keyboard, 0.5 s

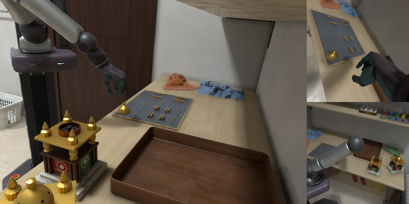R -136 321 882, 0 100 -1, 95 0 33, 14, tips 15 26 125, 15 66 126, 7 43 74, -10 40 66, -22 39 60. Camera 472, 3 37 93, 100 -8 0

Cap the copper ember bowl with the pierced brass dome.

> d19 f26 w88 q20
